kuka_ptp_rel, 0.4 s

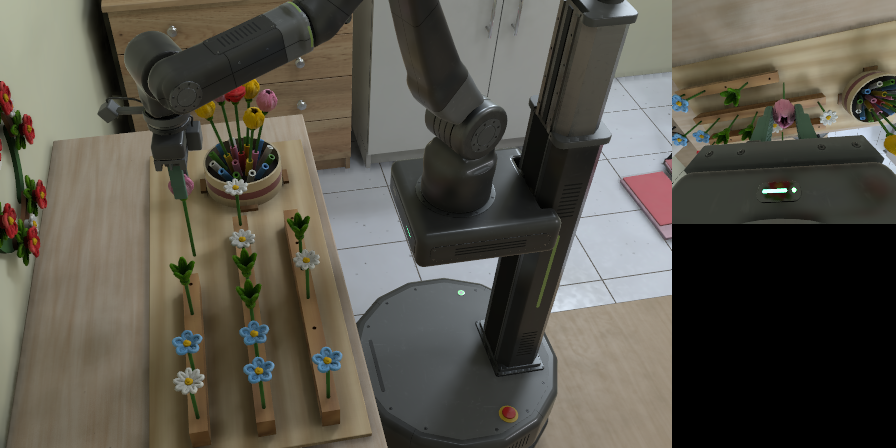R joints -23 35 63 0 82 28, 598 159 250, 0 0 -100, -8 -100 0, 29. Torso joints 436. Base. Camera 505 1096 1030, -12 -71 -69, -98 17 0

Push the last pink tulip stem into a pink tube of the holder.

PTP_REL {A1 8.06, A2 -6.25, A3 7.46, A4 -0.54, A5 -1.00, A6 -7.97}
GRIP(27.2)
